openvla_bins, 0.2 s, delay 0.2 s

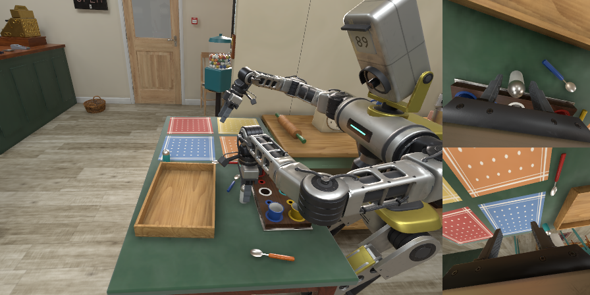R 3 -138 1092, -51 79 35, 11 46 -88, 60. L 80 150 810, -4 89 46, -8 -46 88, 56. Base. Camera 543, 4 -89 -46

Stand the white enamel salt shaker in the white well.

128 128 128 128 128 128 139 128 128 128 128 128 128 107 128 128 128
